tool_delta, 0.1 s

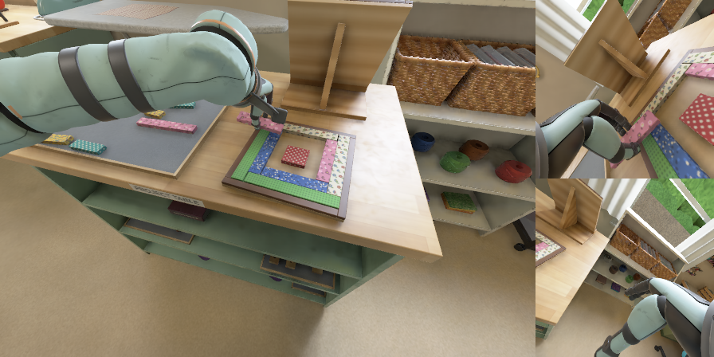R 333 105 79, -10 99 -1, 56 7 82, 81, tips 13 -10 103, 18 89 104, 3 90 105. L -15 247 367, -4 98 21, -35 19 -92, 20, tips 13 -22 104, 17 -55 105, 3 -55 105. Base. Camera 1089, 0 77 64, 100 0 0

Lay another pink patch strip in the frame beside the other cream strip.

R500500500 L546486502502499501485t501489497i500507498m501502500 B500500500
